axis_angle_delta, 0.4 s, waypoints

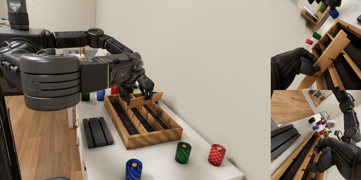R 431 -204 179, 26 1 -97, -1 100 0, 42, tips 13 12 104, 19 66 105, 5 66 105, -9 33 56, -18 33 50. L 575 -98 132, 25 7 -97, -27 96 0, 0, tips 13 -34 104, 20 -46 106, 5 -46 105, -8 -35 47, -18 -35 42. Base. Camera 204 -827 488, 36 86 -36, 93 -36 9

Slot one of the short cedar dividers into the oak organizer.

right position: 0.0 0.1 0.0; rotation: -0.26 0.11 -0.96 0.5; thumb: 0.0 -0.1 0.0; index: 0.0 0.0 0.0; middle: 0.0 0.0 0.0; ring: 0.0 0.0 0.0; little: 0.0 0.0 0.0
left position: -2.5 -10.0 -0.6; rotation: -0.03 -0.01 -1.00 13.4; thumb: 0.6 -3.8 -2.6; index: -0.5 2.2 -1.2; middle: -0.1 2.0 -1.3; ring: 0.0 0.1 0.1; little: 0.0 0.0 0.0
base: 0.0 0.0 0.0
